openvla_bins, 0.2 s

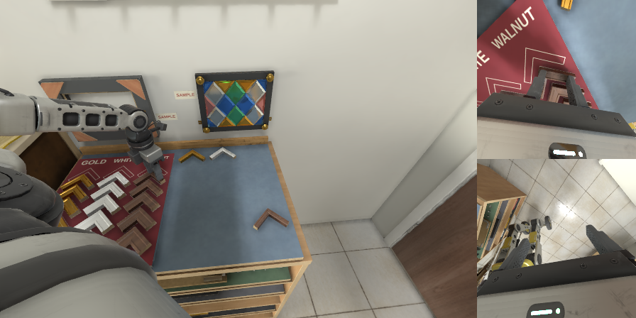R 440 209 47, 0 73 68, 82 39 -42, 110. L -277 45 676, 0 73 68, 77 43 -47, 41. Base. Head 35 43. Camera 545, 0 -73 -68

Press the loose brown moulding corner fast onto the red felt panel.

128 128 128 128 128 128 255 128 125 125 128 128 128 95 128 128 128 128 128
